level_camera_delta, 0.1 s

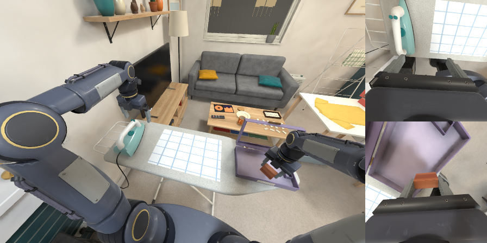R 422 574 262, -1 100 0, 49 0 -87, 59. L -219 395 440, 0 100 0, 96 0 -26, 110. Base. Camera 1553, 0 69 72, 100 0 0

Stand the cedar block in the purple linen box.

R532500506500520499490 L500500500 B500500500
